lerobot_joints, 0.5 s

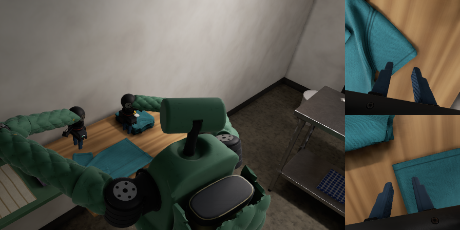R joints 65 44 -74 104 72 -92 -43, 766 -199 912, 0 0 -100, -99 -16 0, 33. L joints 96 33 -114 100 -89 68 -14, 779 102 912, 0 0 -100, 98 17 0, 33. Torso joints 727. Camera -486 617 2153, 59 -55 -59, -60 -79 13
{"right_j1.pos": 65.4, "right_j2.pos": 44.4, "right_j3.pos": -73.7, "right_j4.pos": 103.8, "right_j5.pos": 72.4, "right_j6.pos": -92.3, "right_j7.pos": -42.9, "right_grip.pos": 30, "left_j1.pos": 96.2, "left_j2.pos": 33.1, "left_j3.pos": -114.5, "left_j4.pos": 99.9, "left_j5.pos": -88.9, "left_j6.pos": 68.1, "left_j7.pos": -14.4, "left_grip.pos": 30, "t1.pos": 727.0}

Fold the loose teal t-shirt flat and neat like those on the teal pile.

{"right_j1.pos": 64.1, "right_j2.pos": 44.2, "right_j3.pos": -74.2, "right_j4.pos": 103.1, "right_j5.pos": 71.1, "right_j6.pos": -91.0, "right_j7.pos": -43.3, "right_grip.pos": 30, "left_j1.pos": 94.6, "left_j2.pos": 32.8, "left_j3.pos": -114.9, "left_j4.pos": 99.3, "left_j5.pos": -90.2, "left_j6.pos": 67.0, "left_j7.pos": -14.1, "left_grip.pos": 30, "t1.pos": 726.9}
